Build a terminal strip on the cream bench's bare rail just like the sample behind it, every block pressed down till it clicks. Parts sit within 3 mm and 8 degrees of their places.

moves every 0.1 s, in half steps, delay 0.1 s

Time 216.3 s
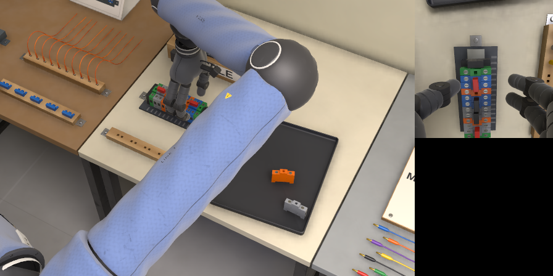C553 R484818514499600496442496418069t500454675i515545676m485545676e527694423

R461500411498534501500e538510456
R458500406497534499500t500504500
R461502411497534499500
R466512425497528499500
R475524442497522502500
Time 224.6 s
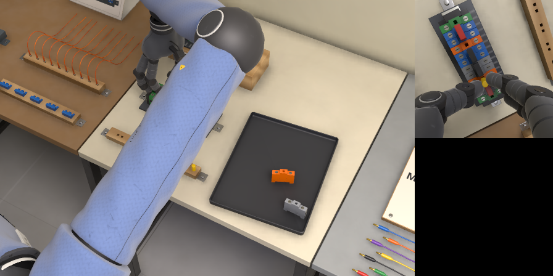C553 R468818531497599487415490449016t500489676i515512677m485542678e506695443

R497500499
R497498499
hold
hold
R497502499
R497508499
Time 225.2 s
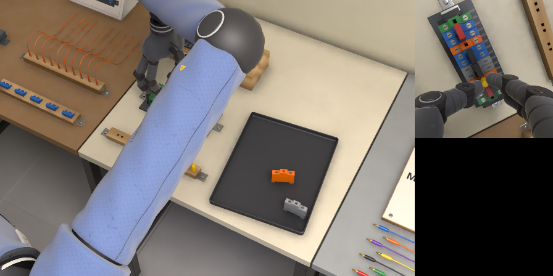C553 R468819531497599487415490449016t500489676i515512677m485542678e506695444

R497510499
R497510499
R497506499
hold
R497502499
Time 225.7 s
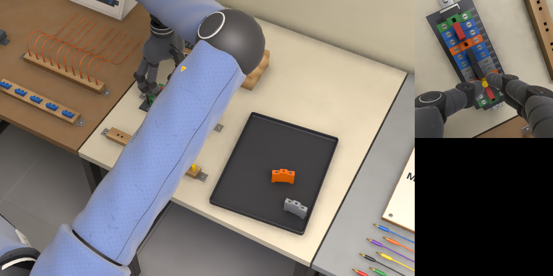C553 R468821531497599487415491449015t500489676i515512677m485542678e506696444

R497498499
hold
hold
Rt500496499i500503500
hold
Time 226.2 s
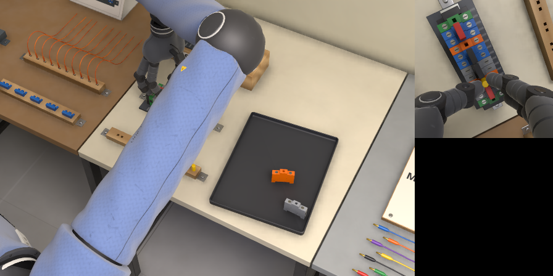C553 R468821531497599487415490449016t500489676i515512677m485542678e506696444

Rt500496499i500503500
Rt500496499i500503499
Rt500493501i500504500
Rt500494502i500503501
hold
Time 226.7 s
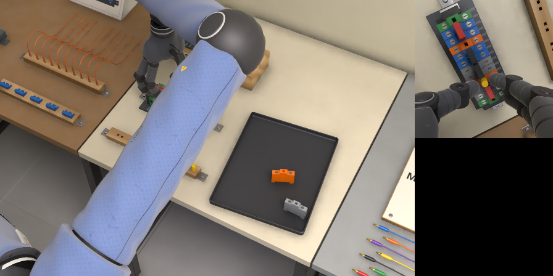C553 R468821531497599487415490449025t500482675i515517676m485542678e507696444

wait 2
R497488499
R496478498
R498470489
R502470477502500499500
R509478451e535480458
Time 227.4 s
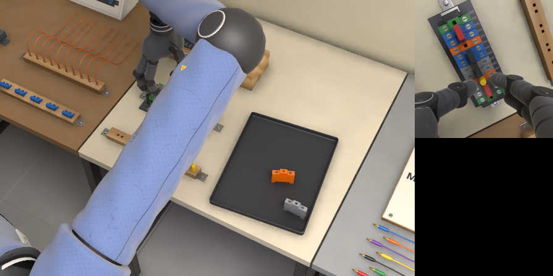C553 R468818530497599487415490449030t500478676i515519678m485542678e507694443

R515492424503500501500e556484443
R518498403504500500500
R518498395504500500500
R517498394504500500500
R518498395503500501500e565494416
